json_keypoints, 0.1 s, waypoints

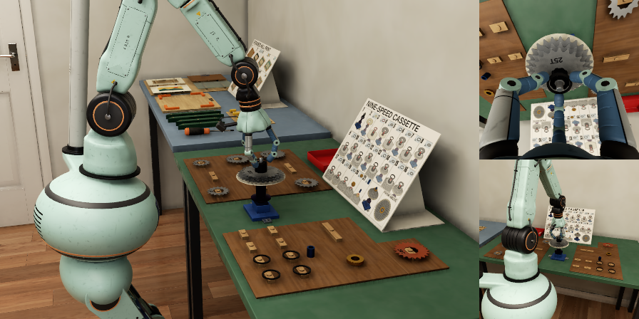R 348 -145 162, 14 -5 -99, 76 64 8, 39, tips 0 -27 146, 24 14 146, -24 14 146. Base. Camera -362 -1550 718, 40 86 -33, 91 -42 -1
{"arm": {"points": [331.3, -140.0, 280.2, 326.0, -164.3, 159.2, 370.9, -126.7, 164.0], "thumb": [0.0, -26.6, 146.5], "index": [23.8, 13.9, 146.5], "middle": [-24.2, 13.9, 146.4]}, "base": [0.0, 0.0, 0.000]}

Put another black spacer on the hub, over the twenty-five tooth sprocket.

{"arm": {"points": [333.9, -139.9, 277.0, 333.9, -159.9, 156.6, 368.1, -131.5, 160.2], "thumb": [0.0, -23.7, 146.4], "index": [20.5, 12.1, 145.5], "middle": [-20.6, 12.3, 145.5]}, "base": [0.6, 0.2, 0.001]}
